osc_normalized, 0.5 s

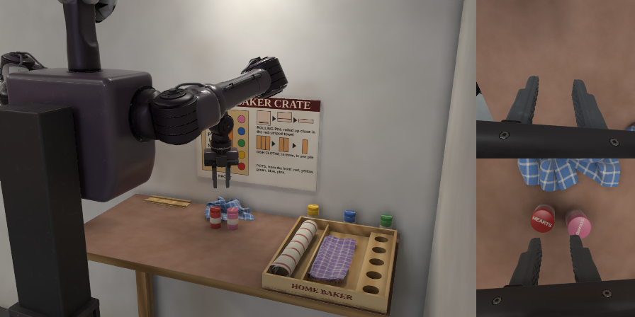R 538 -98 160, 6 3 -100, 50 -87 0, 30. L 409 221 183, -1 0 -100, 98 -21 -1, 36. Base. Camera -761 -744 672, 88 39 -28, 41 -91 0

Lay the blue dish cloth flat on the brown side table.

[0.330, -0.219, -0.187, 0.032, -0.059, -0.192, 0.45, 0.000, 0.000, 0.000, 0.000, 0.000, 0.000, 0.34, 0.000, 0.000, 0.000]
